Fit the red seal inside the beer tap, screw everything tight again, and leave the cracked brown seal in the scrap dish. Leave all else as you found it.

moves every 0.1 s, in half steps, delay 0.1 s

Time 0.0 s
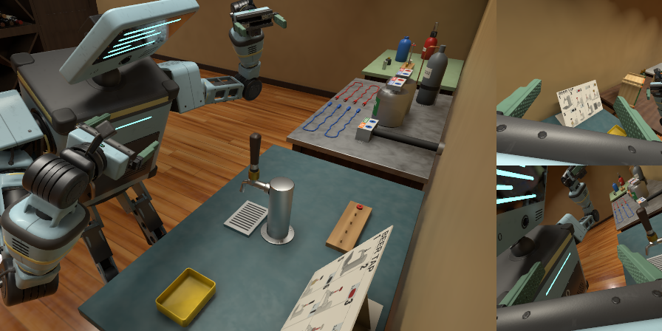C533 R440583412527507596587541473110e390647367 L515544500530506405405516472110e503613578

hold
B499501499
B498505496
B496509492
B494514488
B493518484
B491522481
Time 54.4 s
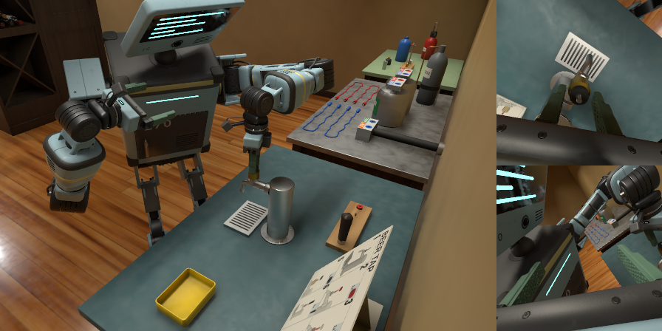C533 R444583459562507578570541441110e380647437 L510640464499600499534501594040e562583521

L500502500500608500500
L501500498500606500500e499504497
L500500500500600500473
L500500500500564500500
L500500500500526500500
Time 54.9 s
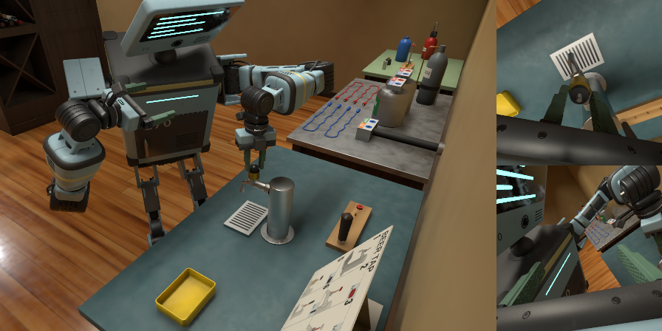C533 R444583459562507578570541441110e380647437 L510640464499600499597501526026e563585521

hold
hold
L500500500500456500500
L500498500500412500500
L500498500500398500500e498484504
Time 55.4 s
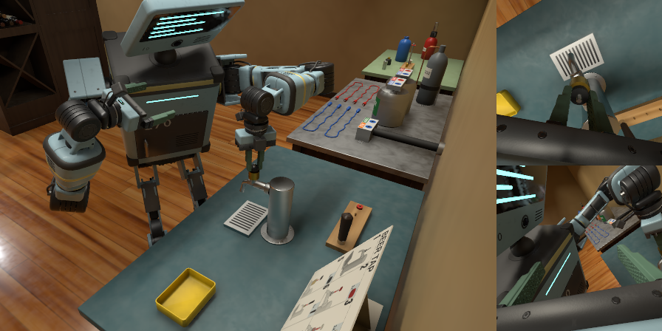C533 R444583459562507578570541441110e380647437 L510640464499600499591501542024e563586521

L500498500500398500500
L500498500500398500500
L500500500500398500500
L500500500500396500500e497488501
L500500500500396500500
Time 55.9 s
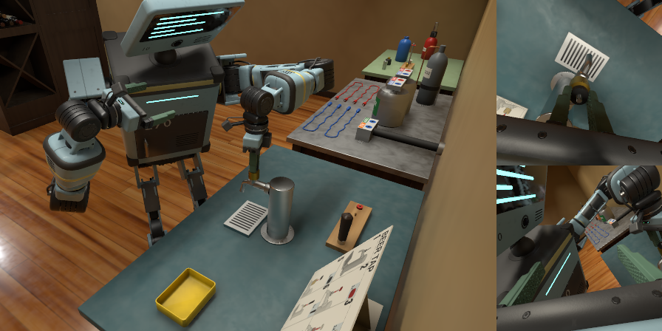C533 R444583459562507578570541441110e380647437 L510640464499600499516501599024e562583521

L500498500500398500500
L500498500500398500500e496486500
L500498500500398500500
L500498500500396500500
L500500500500396500500e498486504
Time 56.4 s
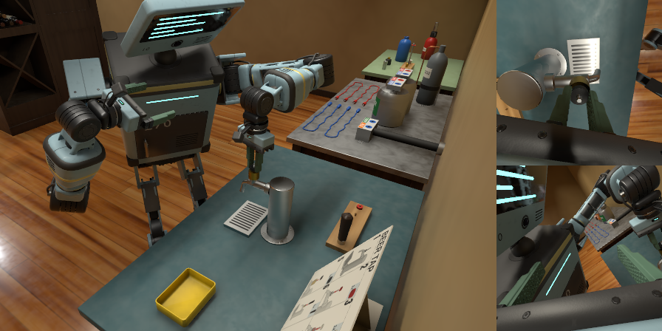C533 R444583459562507578570541441110e380647437 L510640464499600499421500561024e562580521

L500500500500398500500
L500500500500396500500
L500500500500396500500e497484503
L500500500500398500500
L500500500500398500500
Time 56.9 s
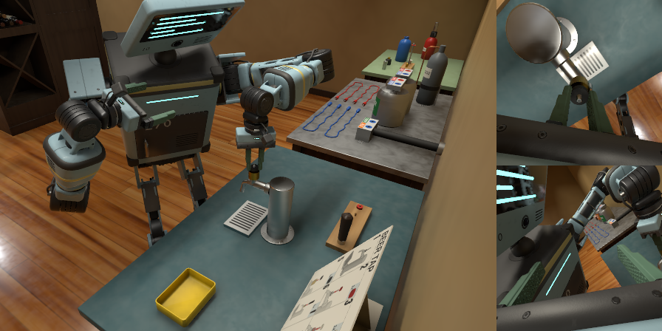C533 R444583459562507578570541441110e380647437 L510640464499600499402499478024e561576522

L500498500500396500500e495482502
L500498500500398500500
L500498500500398500500
L500498500500396500500
L500498500500396500500e493482501
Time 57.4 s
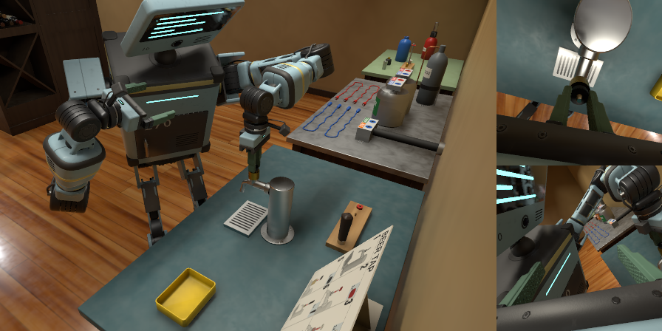C533 R444583459562507578570541441110e380647437 L510640464499600499473499404024e559572522

L500498500499404502500
L500494500499440502500
L500490500
hold
L500498500501500498500
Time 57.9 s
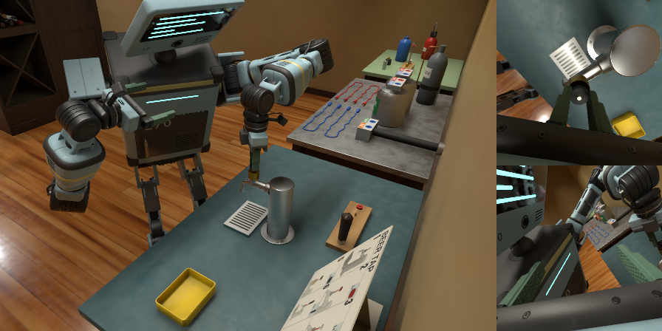C533 R444583459562507578570541441110e380647437 L510639464499600499518499402024e559569523

hold
L500500500500500500500
L500498500
L500492500
L500484500
L500476500
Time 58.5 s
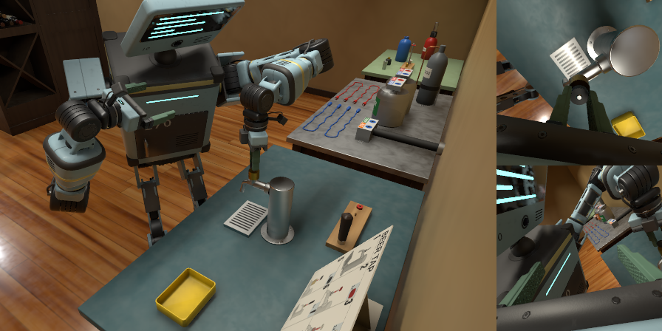C533 R444583459562507578570541441110e380647437 L510638464499600499518499402024e558569523

L504474500
L531482499500496500500
L565492496500490500500e517506531
L596506495502488501500e524516539
L613518493500486500500e528528541
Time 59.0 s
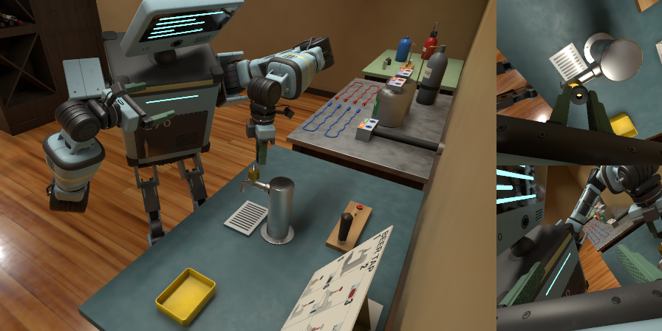C533 R444583459562507578570541441110e380647437 L517633463499600499522499402024e560568527

L620528492500484500500e525530537
L620532492501484498500
L617536493501484498500
L615542492500484500500
L615548492500484500500
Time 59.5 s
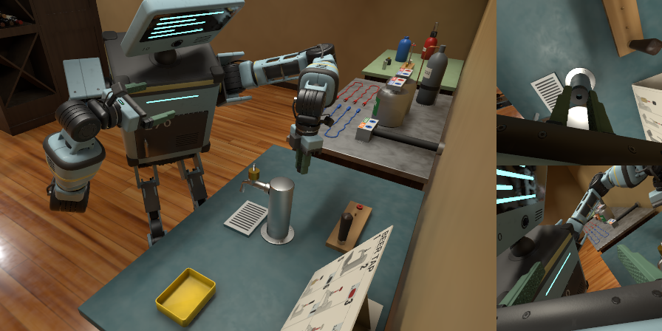C533 R444583459562507578570541441110e380647437 L549640461499600500535500406024e567577536

L611554492499484497500
L607562491499484497500e503528488
L600570492500484500500e499528478
L589580491500484500500e500538470
L580590492499484497500
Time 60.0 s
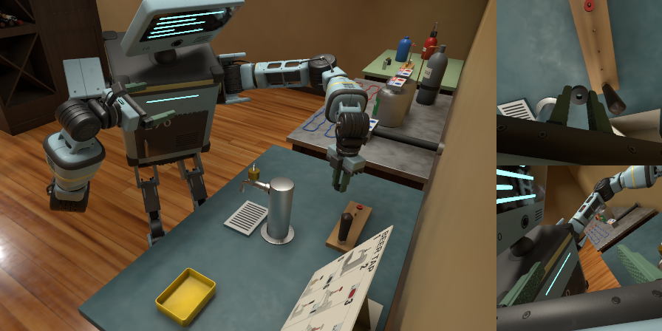C533 R444583459562507578570541441110e380647437 L579656459499600500549501413024e568585534

L558588493499486497500
L534580493498490499500
L513558495498494499500
L503536497
L501516498
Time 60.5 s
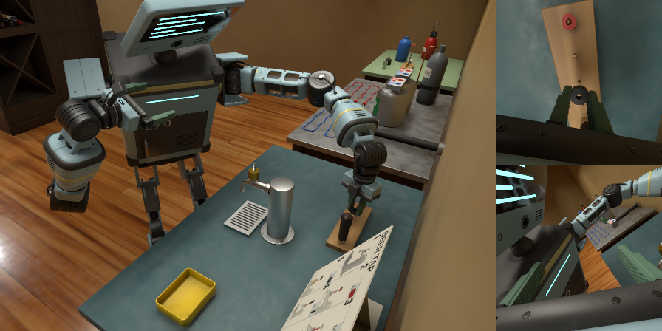C533 R444583459562507578570541441110e380647437 L593679458500600500559500419024e567598526

hold
hold
hold
hold
L497522501
L497542503501500498500
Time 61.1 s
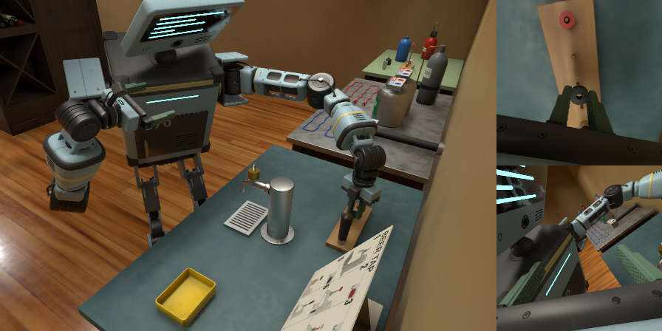C533 R444583459562507578570541441110e380647437 L593682458500600500559500419024e567599526

L498544504
L500530500
L500518500
L500510500500500500516
L500506500500498500500
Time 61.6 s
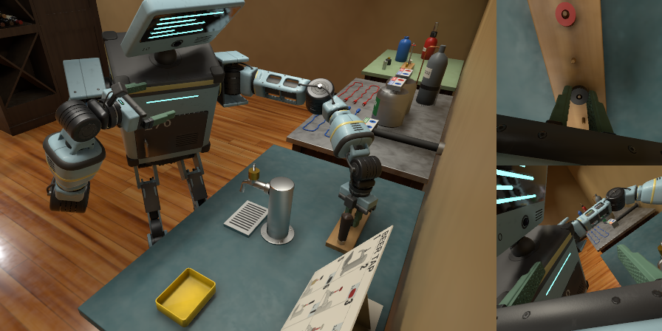C533 R444583459562507578570541441110e380647437 L593689459501600500559500419024e566603524

hold
hold
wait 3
L500486500
L500470500500506500508
L497454501500540500500
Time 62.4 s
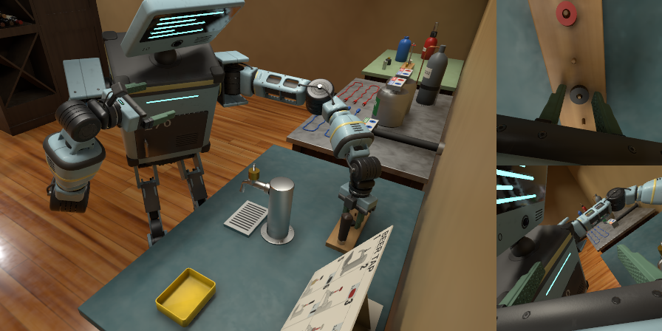C533 R444583459562507578570541441110e380647437 L593689459501600500559500420040e566603524

L493446501502578501500
L487442501501596503500e504468515
L482442501499600502500
L475444502500600500500
L471446502500600500500
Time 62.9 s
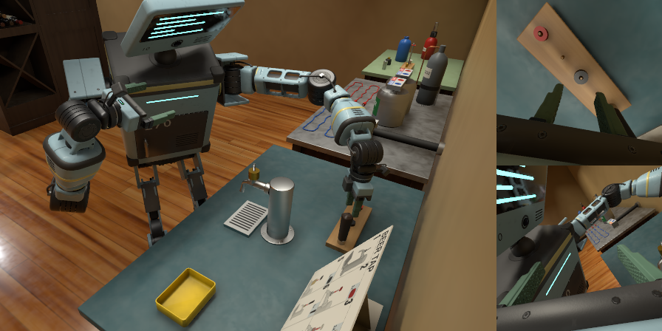C533 R444583459562507578570541441110e380647437 L590674459500600500496500400048e568596529

L466450502501600503500
L462454503501598503500
L457456503499598502500e503478517
L455458502500600500500e501478513
L453460503500600500500e501486512
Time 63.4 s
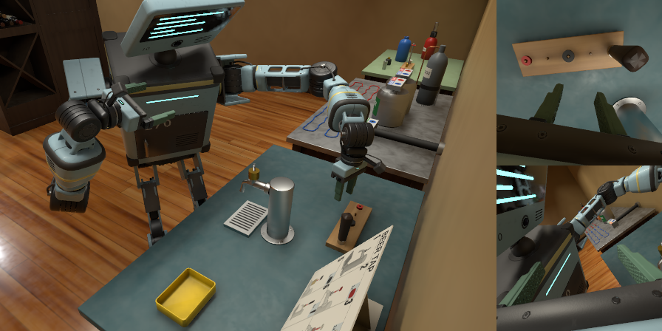C533 R444583459562507578570541441110e380647437 L579659460500600500411500454048e569589535

L451462502501600503500e500488509
L450466504501600503500e499486506
L449466501499598502500e499488506
L448470503499598502500e499490506
L446472504500600500500e498490499
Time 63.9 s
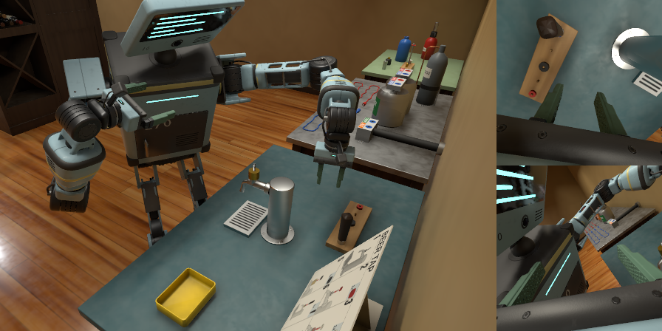C533 R444583459562507578570541441110e380647437 L567650460500600500407500537048e569586537

L446472504500600500500e498492499
L444474503502600501500e497490497
L445476502501598503500e496490494
L445476502499598502500e496490494
L444478503500600500500e496496489
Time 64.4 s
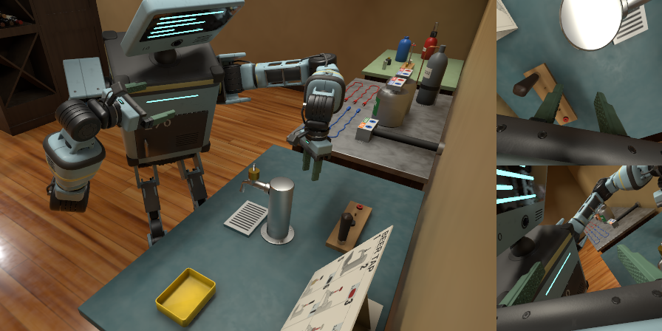C533 R444583459562507578570541441110e380647437 L550642461500600500485500599048e568583536

L444476503500600500500e495494487
L441482504502600501500e494494484
L442482503499600502500e492490483
L442484503499598502500e492490483
L442484503500598500500
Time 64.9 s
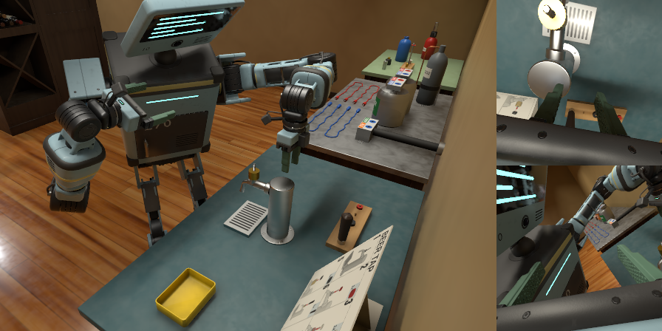C533 R444583459562507578570541441110e380647437 L535637462500600499565501576048e567581533

L439486504500600500500
L439488504500600500500
L439488504500600500500e486492472
L442492503500594500500e484490471
L446498502500568500500
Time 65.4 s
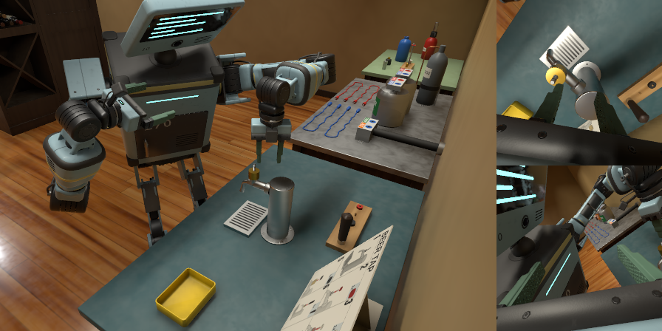C533 R444583459562507578570541441110e380647437 L517632463499600499598500482048e563579525

L455504502500540500500
L475504502500518500500
hold
hold
hold
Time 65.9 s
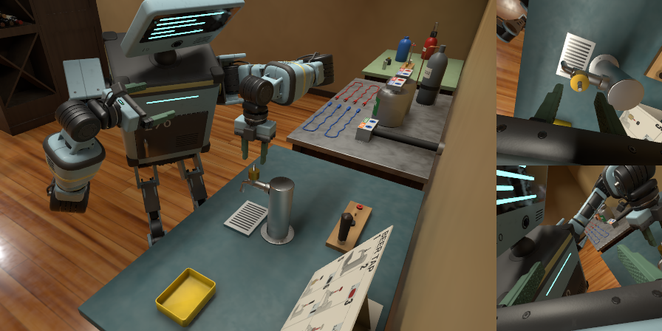C533 R444583459562507578570541441110e380647437 L509633464499600499590500456048e562579521

hold
L500520500502500501500
L502538501
L502542501
L500536500
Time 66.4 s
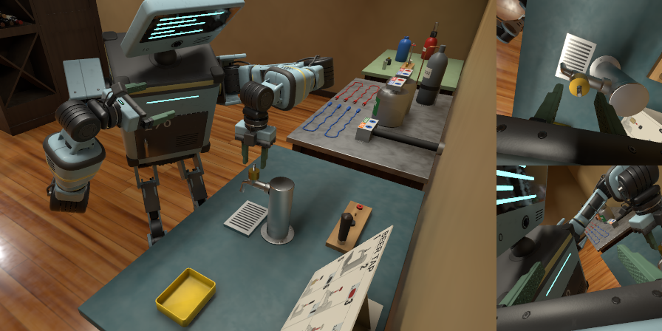C533 R444583459562507578570541441110e380647437 L510638464499600500590501456048e562582521

L500534500500498500500
L500532500
L500522500e502504501
L500512500500500500472
L500506500
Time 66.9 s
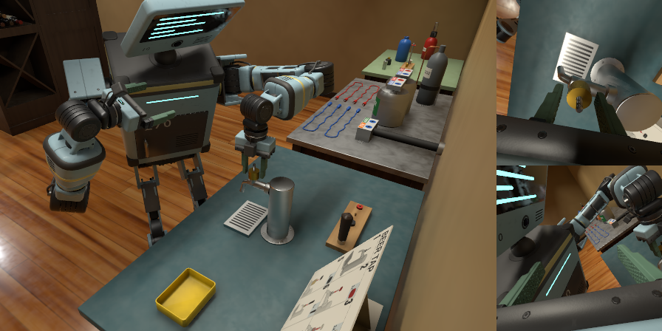C533 R444583459562507578570541441110e380647437 L510646464499600500590501457048e563585520

hold
L500500500499498502500
hold
L500500500500500500500
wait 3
L500500500500456500500
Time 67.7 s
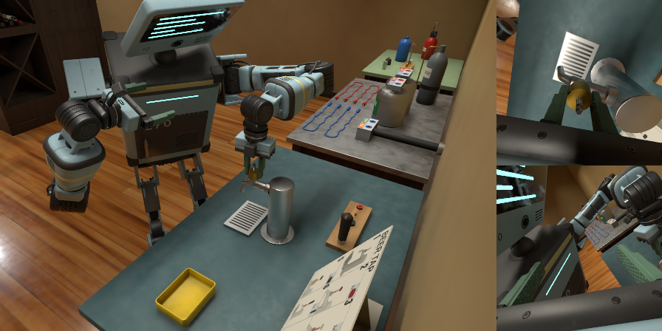C533 R444583459562507578570541441110e380647437 L509646464499600499591501458033e563586520

L500500500500412500500
L500500500500396500500e497486501
L500500500502396501500
L500500500502394501500
L500500500500394500500e495488498
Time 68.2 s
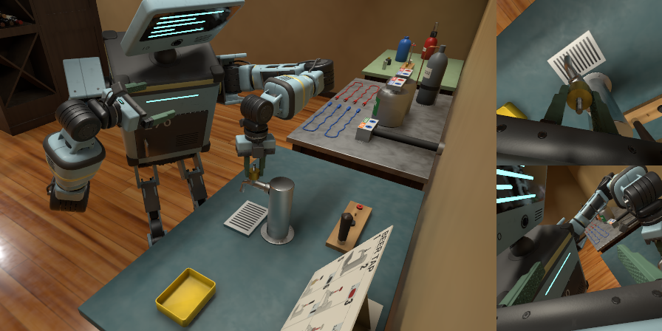C533 R444583459562507578570540441110e380647437 L510646464499600499596502528033e562584521

L500500500500394500500
L498500499500394500500
L498500499502396501500
L498500499502396501500e495486498
L498500499500396500500
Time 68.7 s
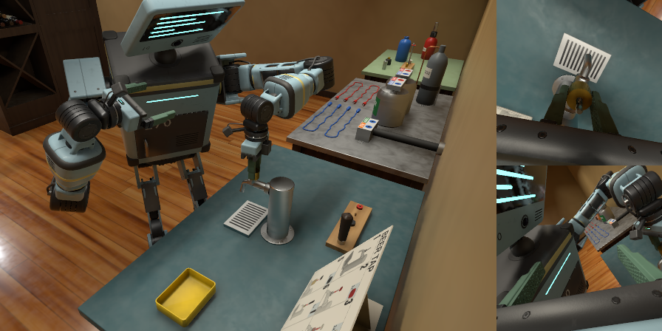C533 R444583459562507578570541441110e380647437 L510646464498600499528501596033e562582521

L498500499501396498500
L499500497503394499500e494488495
L499500497502396501500
L499500497500396500500
L499500497500394500500e496484500
